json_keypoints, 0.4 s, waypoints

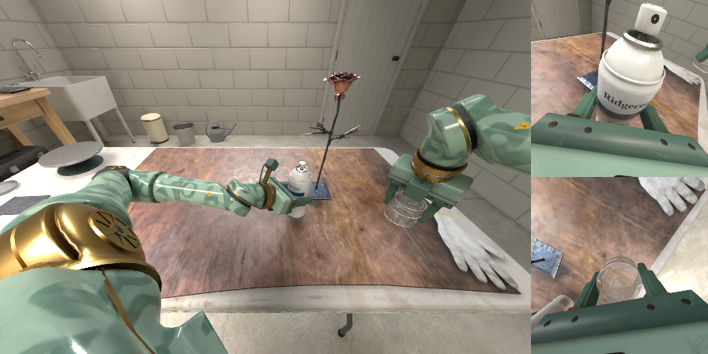R 629 31 914, 20 -2 -98, -9 -100 0, 63. L 553 266 854, 90 -23 -37, -25 -97 1, 65. Camera 202 62 1225, 55 56 -62, 71 -71 0
{"right": {"points": [604.8, 32.9, 1031.2, 632.3, 71.7, 913.5, 625.0, -10.6, 913.7]}, "left": {"points": [445.4, 293.7, 898.0, 542.7, 224.3, 854.0, 563.8, 307.0, 853.0]}}

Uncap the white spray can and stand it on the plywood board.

{"right": {"points": [609.7, 29.0, 940.8, 636.7, 63.0, 823.1, 630.1, -9.7, 823.3]}, "left": {"points": [456.3, 378.6, 885.7, 564.7, 332.2, 841.7, 570.3, 407.4, 840.9]}}
